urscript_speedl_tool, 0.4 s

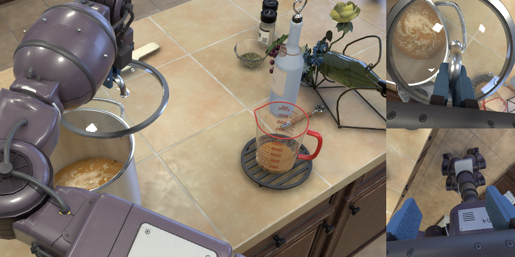R 335 384 508, 0 100 0, 98 0 -20, 94. L -171 567 666, -13 99 8, 56 0 83, 10. Camera 921, -1 73 68, 100 1 0

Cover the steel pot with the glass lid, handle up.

speedl(in_tool([0.000, 0.000, 0.000, 0.00, 0.00, 0.00]), a=5) # right
rq_move(0) # right
speedl(in_tool([-0.005, -0.214, 0.017, 0.00, 0.00, 0.00]), a=5) # left
rq_move(254) # left
